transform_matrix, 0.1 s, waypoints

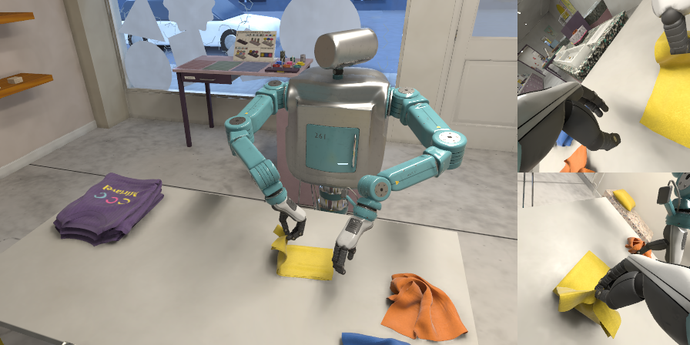R 575 -56 901, 2 -20 -98, -11 97 -20, 0, tips 17 47 122, 22 56 126, 5 51 124. L 641 126 893, 0 0 -100, -94 35 0, 46, tips 15 -16 124, 21 -77 126, 4 -77 126. Base. Camera 1457 180 1618, -82 -30 -48, -32 95 -4
right matrix: -0.994 -0.108 0.022 0.575 -0.110 0.974 -0.197 -0.056 0.000 -0.199 -0.980 0.901; gripper: 0.000; thumb: 0.017 0.047 0.122; index: 0.022 0.056 0.126; middle: 0.005 0.051 0.124
left matrix: -0.348 -0.937 0.001 0.641 -0.937 0.348 -0.002 0.126 0.001 -0.002 -1.000 0.893; gripper: 0.046; thumb: 0.015 -0.016 0.124; index: 0.021 -0.077 0.126; middle: 0.004 -0.077 0.126
base: 0.000 0.000 0.000

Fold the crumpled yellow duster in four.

right matrix: -0.994 -0.110 0.027 0.573 -0.114 0.969 -0.220 -0.038 -0.002 -0.222 -0.975 0.894; thumb: 0.019 0.072 0.108; index: 0.019 0.032 0.115; middle: 0.004 0.043 0.120
left matrix: -0.345 -0.938 0.000 0.641 -0.938 0.345 -0.004 0.126 0.003 -0.001 -1.000 0.893; middle: 0.004 -0.076 0.126
base: 0.000 0.000 0.001
